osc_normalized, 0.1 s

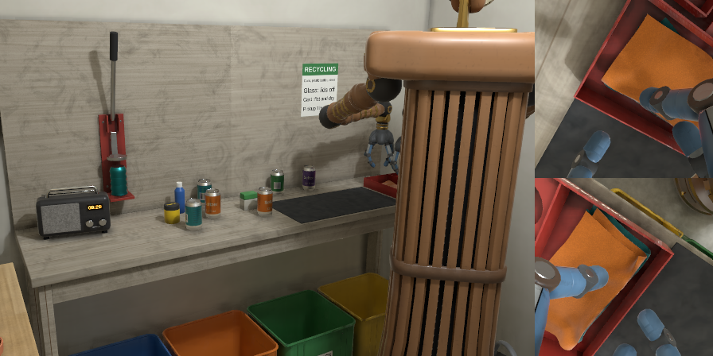R 646 82 130, 0 0 -100, -46 89 0, 50, tips 0 -35 179, 146 0 158, 0 35 179, -145 0 158. L 788 202 129, 1 0 -100, 46 -89 0, 50, tips 0 35 179, 146 0 158, 0 -34 179, -142 0 161. Base. Camera -1853 336 739, 95 16 -26, 17 -99 1

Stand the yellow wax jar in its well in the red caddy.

[0.000, 0.000, 0.000, 0.000, 0.000, 0.000, 0.49, 0.000, 0.000, 0.000, 0.000, 0.000, 0.000, 0.000, 0.000, 0.000, 0.000, 0.000, 0.000, -0.001, 0.003, 0.008, 0.000, 0.000, 0.000, 0.49, 0.000, 0.000, 0.000, 0.000, 0.000, 0.000, 0.000, 0.000, 0.000, 0.002, 0.000, 0.007, 0.000, 0.000, 0.000]
